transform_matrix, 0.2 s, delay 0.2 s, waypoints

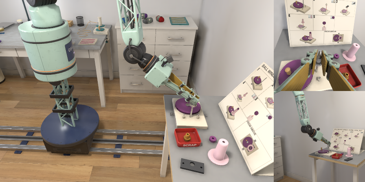R 866 -481 919, 80 -21 -56, -25 -97 0, 14. Camera 646 -1202 1457, -4 82 -58, 100 5 0
matrix: 0.544 -0.253 0.800 0.866 -0.144 -0.967 -0.208 -0.481 0.827 -0.002 -0.563 0.919; gripper: 0.014

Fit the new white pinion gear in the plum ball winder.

matrix: 0.541 -0.252 0.802 0.867 -0.140 -0.968 -0.209 -0.481 0.829 0.001 -0.559 0.856; gripper: 0.000
